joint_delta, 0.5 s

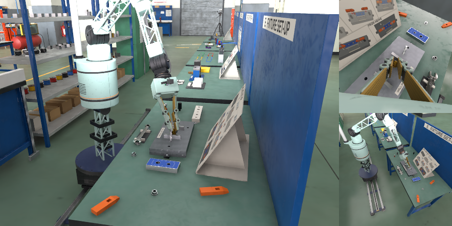R joints 101 58 95 -134 14 -32, -226 -1001 74, -29 -55 -78, -89 46 0, 15. Torso joints 220. Base. Camera -1095 -1820 586, 67 65 -35, 69 -72 0

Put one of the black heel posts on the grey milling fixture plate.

R500501499506499493527 B500500500
